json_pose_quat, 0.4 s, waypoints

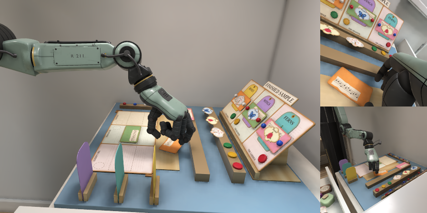R 645 -174 56, 0 0 -100, 76 -65 0, 35, tips 20 19 137, 20 94 139, 8 53 89, -13 48 80. Camera 440 -684 378, 30 88 -37, 95 -31 4
{"arm": {"position": [0.645, -0.174, 0.056], "rotation": [0.002, -0.910, -0.416, 0.001], "gripper": 0.035, "thumb": [0.020, 0.019, 0.137], "index": [0.020, 0.094, 0.139], "middle": [0.008, 0.053, 0.089], "ring": [-0.013, 0.048, 0.080]}}

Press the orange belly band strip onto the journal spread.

{"arm": {"position": [0.643, -0.173, 0.040], "rotation": [0.001, -0.910, -0.414, 0.001], "gripper": 0.034, "thumb": [0.020, 0.020, 0.135], "index": [0.021, 0.093, 0.137], "middle": [0.008, 0.053, 0.090], "ring": [-0.013, 0.049, 0.079]}}
